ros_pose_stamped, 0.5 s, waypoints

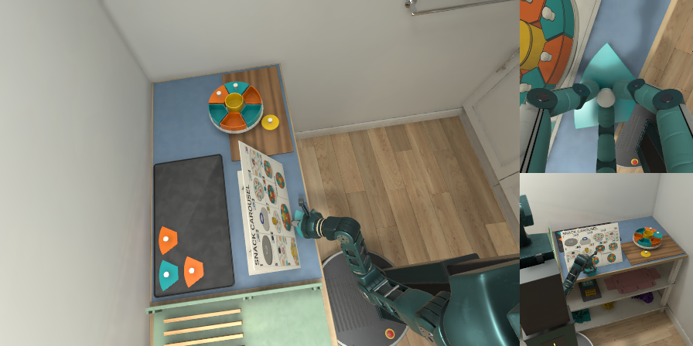R 277 -354 29, 10 -33 -94, -96 21 -17, 19, tips 0 -18 153, 15 9 152, -16 9 152. Base. Camera 425 -155 1117, -2 -37 -93, -97 21 -6
pose: {position: {x: 0.2770, y: -0.3536, z: 0.0286}, orientation: {x: 0.607, y: -0.776, z: 0.161, w: 0.064}}
gripper: {position: 0.0187}
thumb: {thumb_x: 0.0000, thumb_y: -0.0179, thumb_z: 0.1527}
index: {index_x: 0.0149, index_y: 0.0086, index_z: 0.1524}
middle: {middle_x: -0.0155, middle_y: 0.0090, middle_z: 0.1520}
base: {forward: 0.0000, left: 0.0000, turn_left: 0.000}

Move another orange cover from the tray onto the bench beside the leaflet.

pose: {position: {x: 0.2863, y: -0.3528, z: 0.0658}, orientation: {x: 0.607, y: -0.776, z: 0.161, w: 0.064}}
gripper: {position: 0.0269}
thumb: {thumb_x: 0.0000, thumb_y: -0.0219, thumb_z: 0.1527}
index: {index_x: 0.0193, index_y: 0.0110, index_z: 0.1524}
middle: {middle_x: -0.0195, middle_y: 0.0110, middle_z: 0.1520}
